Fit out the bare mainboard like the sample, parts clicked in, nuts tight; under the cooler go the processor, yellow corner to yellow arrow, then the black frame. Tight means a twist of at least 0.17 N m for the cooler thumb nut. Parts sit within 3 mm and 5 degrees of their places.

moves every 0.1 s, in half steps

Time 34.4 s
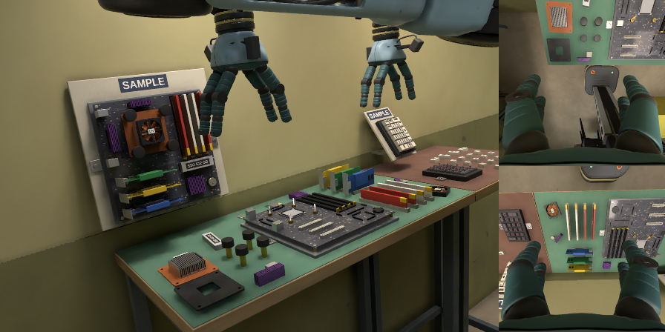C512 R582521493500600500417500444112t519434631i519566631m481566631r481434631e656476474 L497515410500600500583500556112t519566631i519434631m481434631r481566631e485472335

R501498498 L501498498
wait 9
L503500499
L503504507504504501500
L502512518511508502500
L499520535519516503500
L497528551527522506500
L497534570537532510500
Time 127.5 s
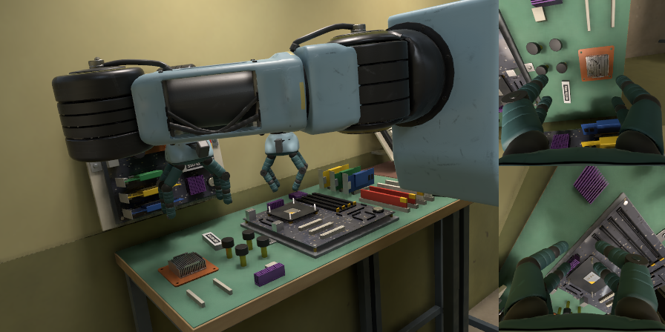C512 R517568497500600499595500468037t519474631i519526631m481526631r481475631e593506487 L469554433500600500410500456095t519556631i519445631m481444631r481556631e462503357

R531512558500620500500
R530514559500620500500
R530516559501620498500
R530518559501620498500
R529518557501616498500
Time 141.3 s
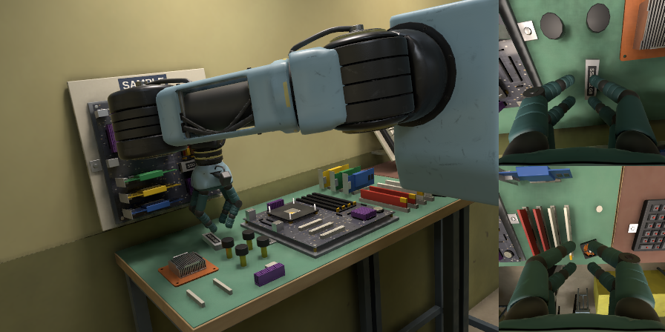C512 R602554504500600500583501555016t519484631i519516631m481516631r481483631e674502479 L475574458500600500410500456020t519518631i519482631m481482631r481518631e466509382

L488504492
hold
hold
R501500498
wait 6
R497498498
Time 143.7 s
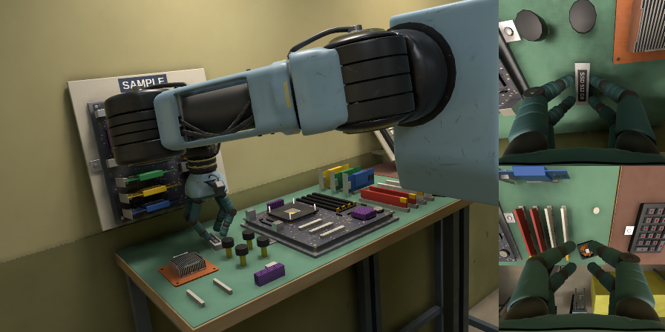C512 R603554505500600500582500557016t519484631i519516631m481516631r481483631e675502479 L472578456500600500410500456020t519518631i519482631m481482631r481518631e466511380

L499510497
hold
L501502498
hold
hold
Lt500495500i500506500m500505500r500494500
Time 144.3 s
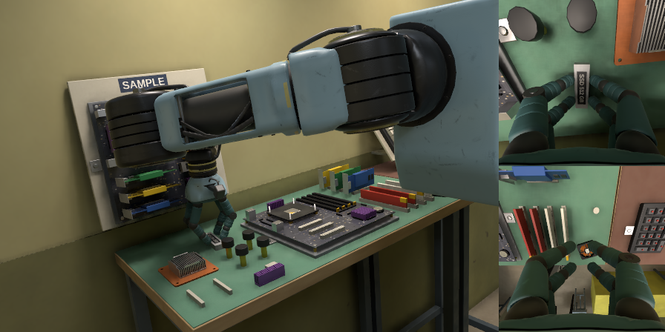C512 R603554505500600500582500557016t519484631i519516631m481516631r481483631e675502479 L471579456500600500410500456020t519518631i519482631m481482631r481518631e466511380

hold
Lt500495500i500506500m500505500r500494500
Lt500499500i500503499m500502500r500497499
Lt500495498i500509496m500508497r500491496
Lt500493497i500512495m500511496r500488495
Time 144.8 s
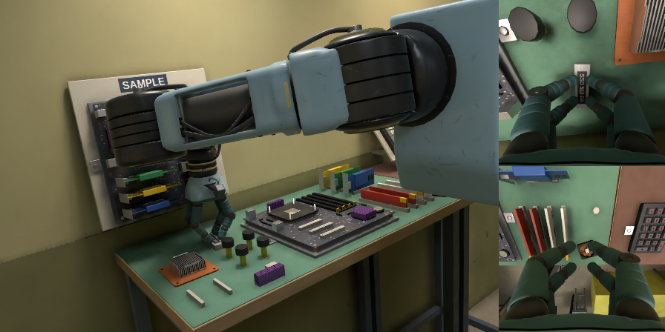C512 R603554505500600500582500557016t519484631i519516631m481516631r481483631e675502479 L472579456500600500410500456007t519512630i519489630m481489630r481511630e466511380

L501498498t500493497i500512495m500511495r500488495
L501494498t500494498i500510496m500510496r500489496
L506484499500502500500i500512495m500511495r500488495
L516472501500506500500t500493497m500512494r500487494
L534458504500516500500t500492497i500514494m500514494r500485494
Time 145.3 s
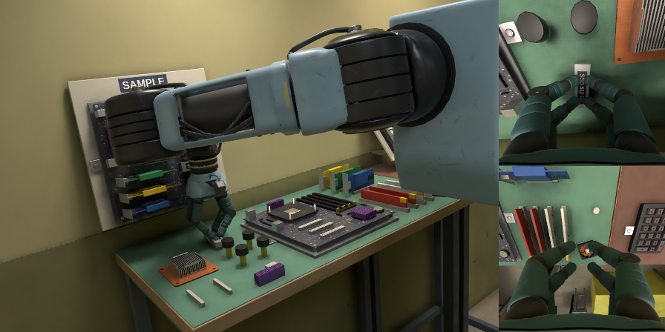C512 R603554505500600500582500557016t519484631i519516631m481516631r481483631e675502479 L473577456500600500409500458005t519511630i519490630m481489630r481510630e466511380

L558448508500528500500t500491496i500515493m500515493r500484493
L583446514500542500500t500490496i500516493m500516493r500483492
L607448518500556500500t500489495i500518492m500517492r500482491
L624454520498566499500
L637464524498572499500
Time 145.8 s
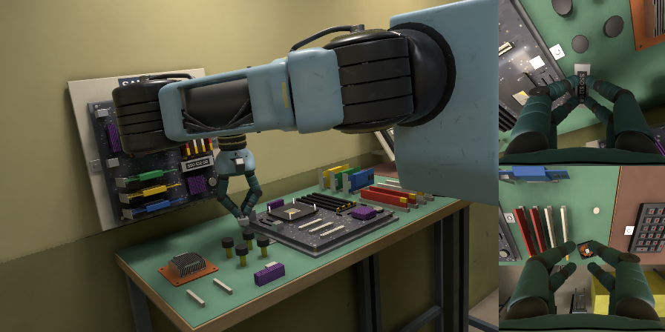C512 R603554505500600500582500557016t519484631i519516631m481516631r481483631e675502479 L491567460500600500401500489005t519511630i519490630m481489631r481510630e467508385

L644474524498574499500
L648484525500576500500
L648492525500576500500
L648498525501576498500e557498586
L648502525501576498500e565496586
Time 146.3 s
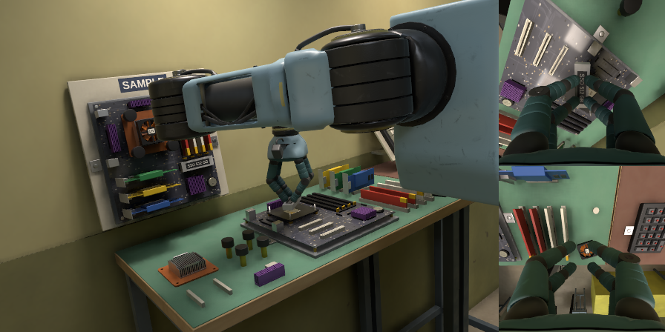C512 R603554505500600500582500557016t519484631i519516631m481516631r481483631e675502479 L520564465499600499408500540005t519511630i519490630m481489631r481510630e475507401

Re497496501 L647508524501576498500
L641514522501572498500
L627522520501566498500
L608528516501556498500
L581528512501542498500
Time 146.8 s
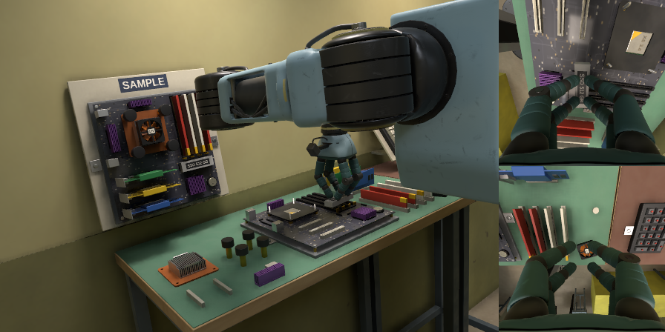C512 R603554505500600500582500557016t519484631i519516631m481516631r481483631e674502479 L546568470500600499436500577005t519511630i519490630m481489631r481510630e490507416

L553524508501528498500
L528518502
L513512499
hold
hold
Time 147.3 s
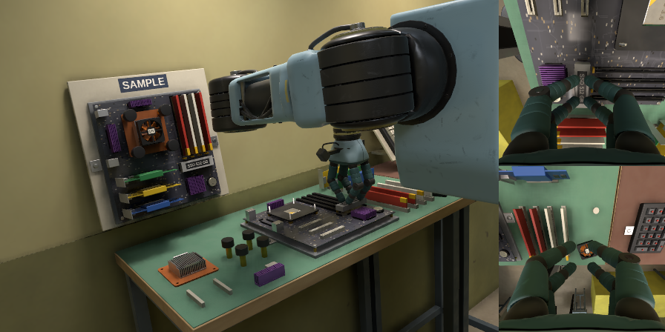C512 R603554505500600500582500557016t519484631i519516631m481516631r481483631e674502479 L551571470500600500443500582005t519511630i519490630m481489631r481510630e495509419

hold
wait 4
L499498497500502500500
Lt500487493i500522488m500521488r500478488
L499500497500500500500t500479488i500532479m500531479r500468479
L499502497t500478487i500534476m500534476r500466476
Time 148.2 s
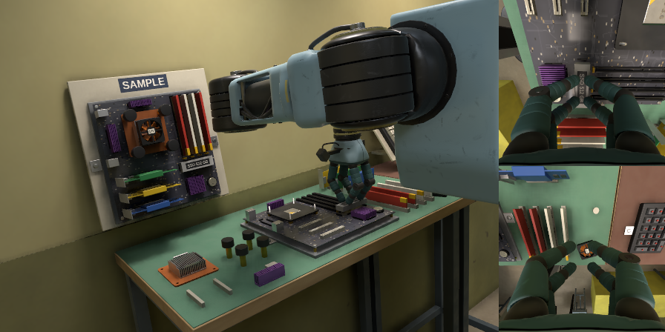C512 R603554505500600500582500557016t519484631i519516631m481516631r481483631e674502479 L551572470500600500443500582005t519511630i519490630m481489631r481510630e495509419

L498506499t500477487r500465476
L497508498500498500500
L498512496
L498516496
L499520497
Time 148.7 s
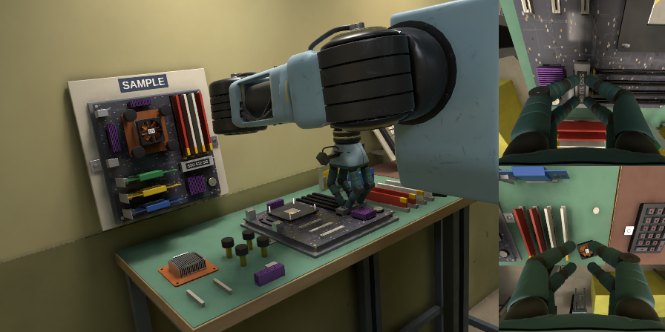C512 R603554505500600500582500557016t519484631i519516631m481516631r481483631e674502479 L551574470500600499442501582005t519511630i519490630m481490631r481510630e495510419

L499522497
L499526497
L499530497
hold
hold
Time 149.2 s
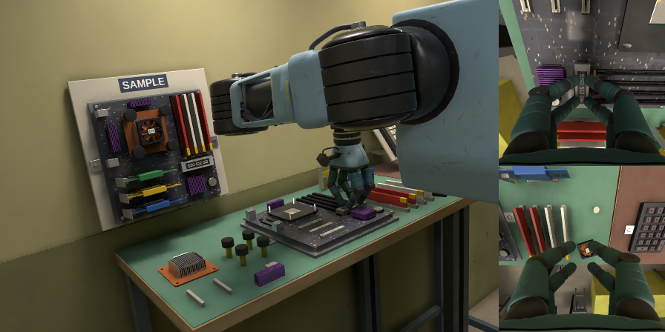C512 R603554505500600500582500557016t519484631i519516631m481516631r481483631e674501479 L551574470500600500442500582005t519511630i519490630m481490630r481510630e495511419

hold
L498520499t500480489i500530481m500530481r500469480
L498510499t500483491i500527484m500527484r500472484
L498502499t500485492i500525486m500524486r500475486
L498494499t500486494i500523488m500522488r500477488
L499492497t500487494i500521489m500521489r500478489
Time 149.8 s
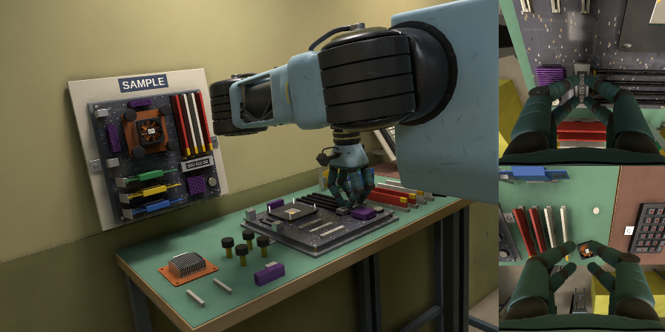C512 R603554505500600500582500557016t519484631i519516631m481516631r481483631e674502479 L551574470501600499442501582005t519510630i519490631m481489631r481510630e495511419

Lt500488494m500520489r500479489
L499492497502500501500i500520490m500519490r500480490
Lt500489495r500481490
Li500519491
hold
Lt500491496i500517492m500516492r500483492
Lt500496498i500509496m500508496r500492496
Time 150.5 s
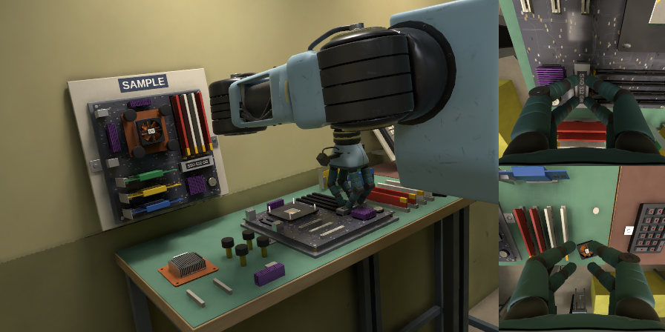C512 R603554505500600500582500557016t519484631i519516631m481516631r481483631e675502479 L551574470500600500443500582005t519510630i519490631m481489631r481510631e495510419

Lt500502500i500499499m500499499r500501499
L499494497t500505501i500495500m500496500r500505500
Lm500495501r500506501
hold
L498498496
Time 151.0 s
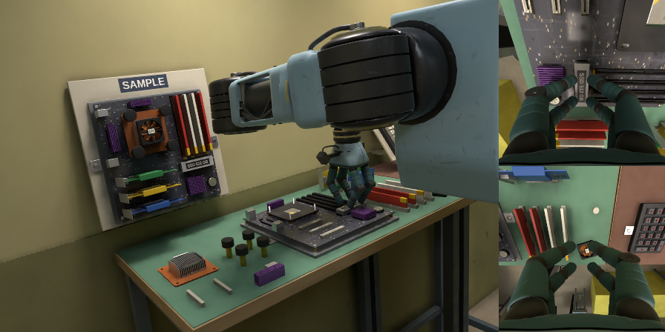C512 R603554505500600500582500557016t519484631i519516631m481516631r481483631e674502479 L551573470500600500442500582014t519515631i519485631m481486631r481515631e495510419

L498492496
L490482486499500502500
L479474474
L461470454497500505500
L443468431495500507500
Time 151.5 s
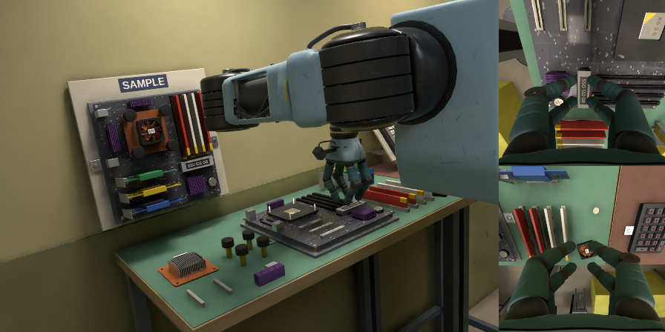C512 R603554505500600500582500557016t519484631i519516631m481516631r481483631e674502479 L547569466499600499443500582015t519515631i519485631m481485631r481515631e492508417

L425468412494500508500
L412472395493500510500
L403478387492502512500
L399484382489502512500
L399492379489502512500
